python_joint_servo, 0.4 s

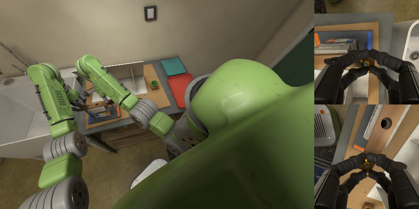R joints -10 10 67 36 118 150 131, 571 -108 160, 0 0 -100, 100 -4 0, 0, tips 18 -7 146, 18 6 146, -18 8 146, -18 -5 146. L joints -16 48 10 57 115 154 10, 639 41 163, 1 0 -100, 51 86 0, 0, tips 18 11 142, 18 -1 141, -18 -5 141, -18 12 147. Torso joints 703. Base. Camera 85 -46 736, 39 -37 -84, -68 -73 0
right.servo_j([-0.179, 0.179, 1.176, 0.631, 2.067, 2.616, 2.284])
right.gripper.move(0.000)
right.move_thumb(0.018, -0.007, 0.146)
right.move_index(0.018, 0.006, 0.146)
right.move_middle(-0.018, 0.008, 0.146)
right.move_ring(-0.018, -0.005, 0.146)
left.servo_j([-0.276, 0.833, 0.179, 1.003, 2.006, 2.685, 0.181])
left.gripper.move(0.000)
left.move_thumb(0.018, 0.011, 0.142)
left.move_index(0.018, -0.001, 0.141)
left.move_middle(-0.018, -0.005, 0.141)
left.move_ring(-0.018, 0.012, 0.147)
torso.move(0.703)
base.move(0.000, 0.000, 0.000)

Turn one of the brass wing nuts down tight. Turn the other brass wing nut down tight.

right.servo_j([-0.179, 0.186, 1.175, 0.629, 2.067, 2.619, 2.291])
right.move_thumb(0.019, 0.026, 0.123)
right.move_index(0.017, -0.032, 0.118)
right.move_middle(-0.019, -0.033, 0.115)
right.move_ring(-0.019, 0.032, 0.118)
left.servo_j([-0.269, 0.836, 0.173, 1.003, 2.014, 2.677, 0.190])
left.gripper.move(0.013)
left.move_thumb(0.018, 0.018, 0.146)
left.move_index(0.018, -0.019, 0.146)
left.move_middle(-0.018, -0.015, 0.147)
left.move_ring(-0.018, 0.015, 0.146)
